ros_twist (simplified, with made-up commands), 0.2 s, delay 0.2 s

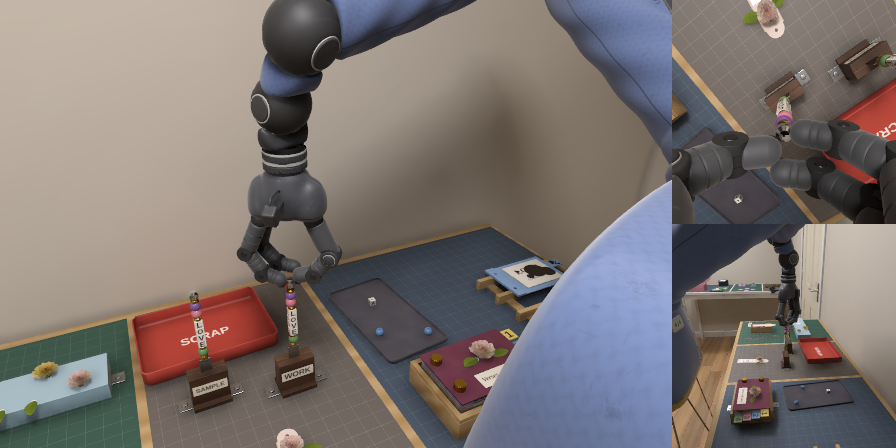R 542 102 203, 0 0 -100, 68 74 0, 0, tips 0 -13 159, 15 14 161, -15 1 155. Camera -28 330 609, 78 -42 -46, -48 -88 -1

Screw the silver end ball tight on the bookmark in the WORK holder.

twist: {linear: {x: 0.000, y: 0.000, z: 0.000}, angular: {x: 0.00, y: 0.00, z: 0.00}}
gripper: {position: 0.021}
thumb: {thumb_x: 0.000, thumb_y: -0.032, thumb_z: -0.005}
index: {index_x: 0.000, index_y: 0.022, index_z: -0.005}
middle: {middle_x: 0.000, middle_y: 0.071, middle_z: 0.014}
